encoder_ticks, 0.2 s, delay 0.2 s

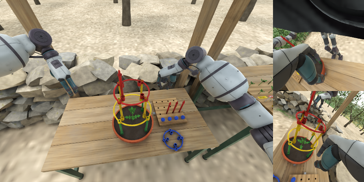R joints 58 40 -39 100 83 -82 -37, 660 -146 418, -1 1 -100, 20 98 0, 7, tips 21 38 153, 24 77 155, 9 54 93. L joints 91 69 -80 96 124 -96 -98, 546 393 483, -2 -1 -100, 60 80 -2, 56, tips 22 -19 153, 33 -96 154, 9 -96 154. Torso joints 548. Head 3 46. Camera 136 4 909, 70 4 -72, 5 -100 0
2705,2506,1601,3182,2990,1116,1628,7,21,38,153,24,77,155,9,54,93,3079,2829,1132,3139,3455,957,938,56,22,-19,153,33,-96,154,9,-96,154,548,2081,2570

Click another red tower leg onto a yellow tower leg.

2650,2506,1598,3077,2982,1170,1494,7,21,38,153,23,77,155,9,54,93,3078,2828,1132,3139,3455,956,938,56,22,-20,153,33,-96,155,9,-96,154,548,2082,2570
